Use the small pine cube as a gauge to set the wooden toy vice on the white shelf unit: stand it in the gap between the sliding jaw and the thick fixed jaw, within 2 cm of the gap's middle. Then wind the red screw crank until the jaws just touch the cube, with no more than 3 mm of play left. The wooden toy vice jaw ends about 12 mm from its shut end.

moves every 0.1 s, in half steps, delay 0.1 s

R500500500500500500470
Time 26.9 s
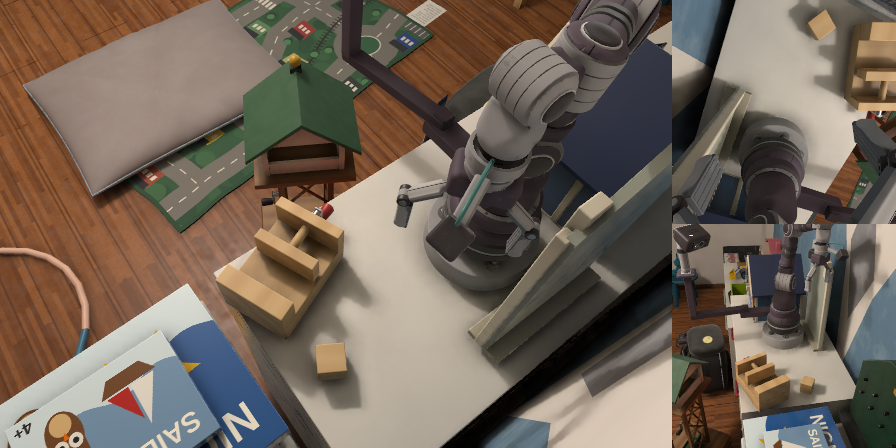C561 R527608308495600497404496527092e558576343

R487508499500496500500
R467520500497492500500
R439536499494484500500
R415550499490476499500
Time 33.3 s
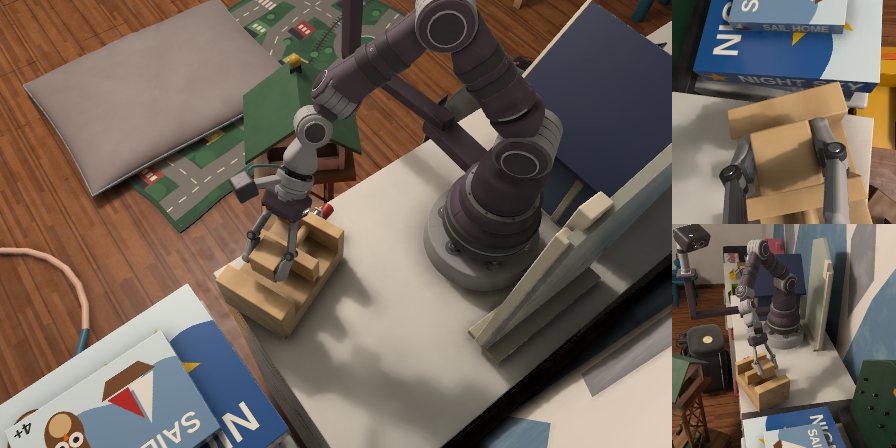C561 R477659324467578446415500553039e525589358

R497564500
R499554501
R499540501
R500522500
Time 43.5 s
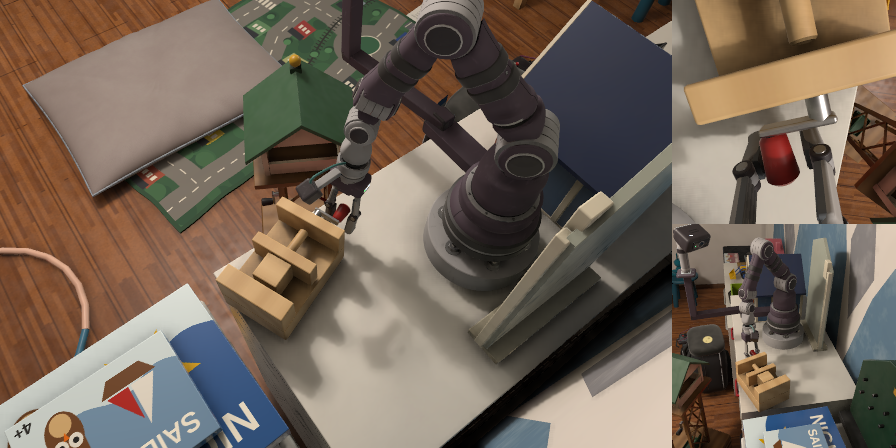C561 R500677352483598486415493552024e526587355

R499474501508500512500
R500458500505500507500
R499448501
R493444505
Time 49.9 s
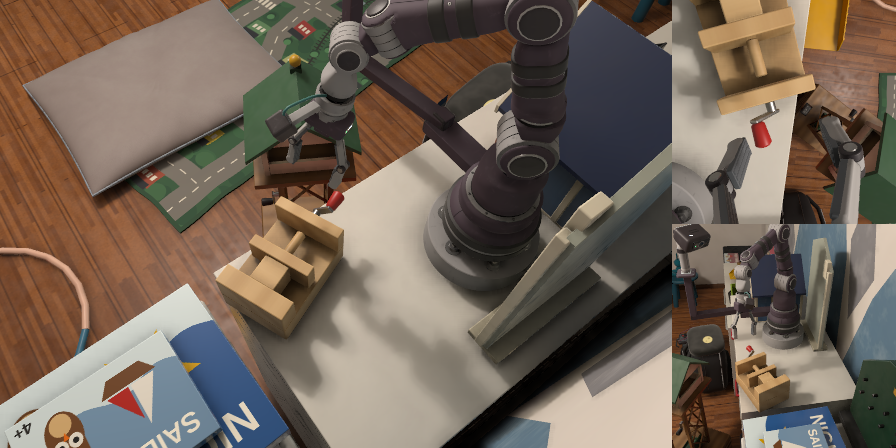C561 R491643353478597489416487552063e544577350

hold
R500500500
hold
hold
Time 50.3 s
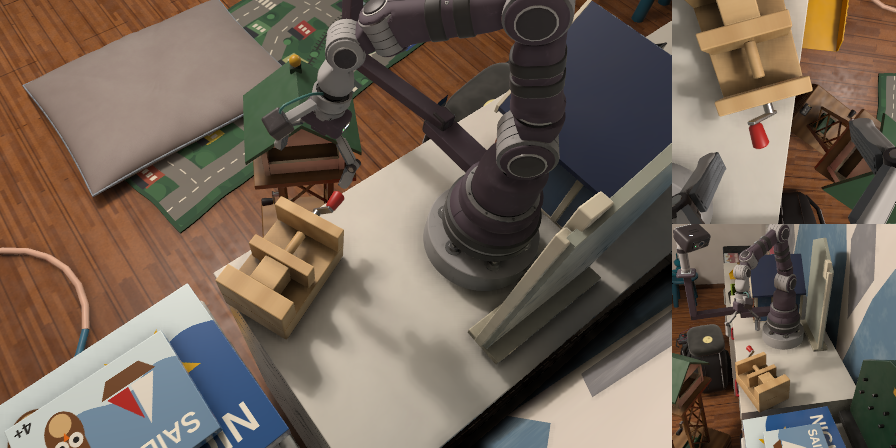C561 R491643353478597489416487552092e544577350

hold
hold
hold
hold
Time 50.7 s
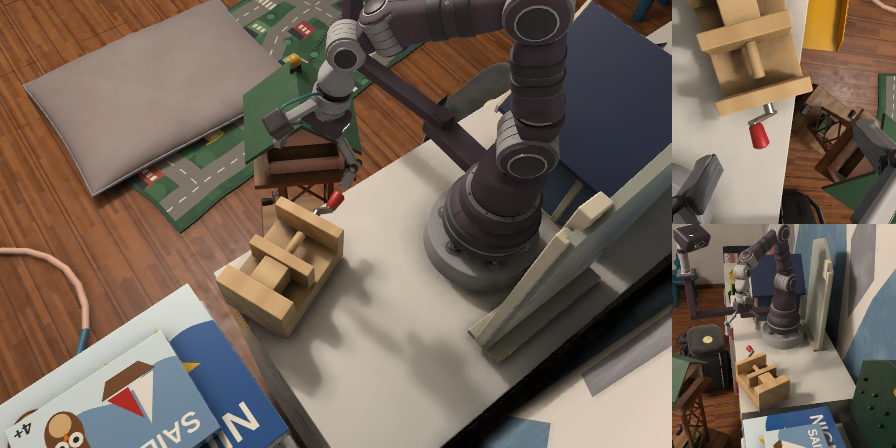C561 R491643353478597489416487552092e544577350

hold
hold
hold
hold
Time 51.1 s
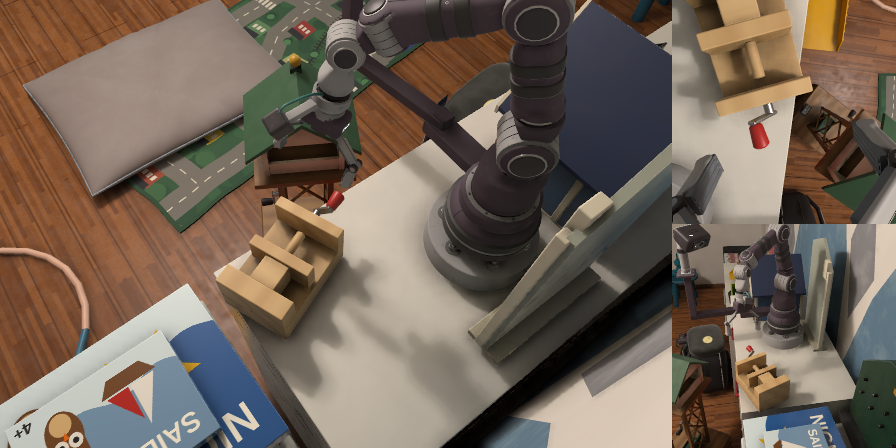C561 R491643353478597489416487552092e544577350

done
